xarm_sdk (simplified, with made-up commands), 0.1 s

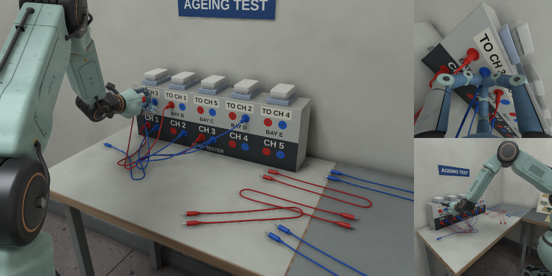R 600 377 151, 95 13 -29, 26 -84 47, 1, tips 0 -9 133, 4 3 131, -8 6 134. Base. Camera -153 -468 546, 71 56 -43, 61 -79 -3
arm.set_servo_cartesian([600.3, 377.3, 151.5, 122.2, -56.5, 70.2])
arm.set_gripper_position(3)
arm.move_thumb(0.0, -9.2, 133.4)
arm.move_index(4.2, 2.7, 131.1)
arm.move_middle(-8.5, 6.3, 134.1)
base.move(0.0, 0.0, 0.0)

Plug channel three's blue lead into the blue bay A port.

arm.set_servo_cartesian([600.3, 377.3, 151.5, 122.0, -56.5, 70.3])
arm.set_gripper_position(67)
arm.move_thumb(0.0, -18.2, 133.5)
arm.move_index(15.2, 8.7, 132.1)
arm.move_middle(-14.5, 8.3, 132.1)
base.move(0.1, 0.0, 0.0)
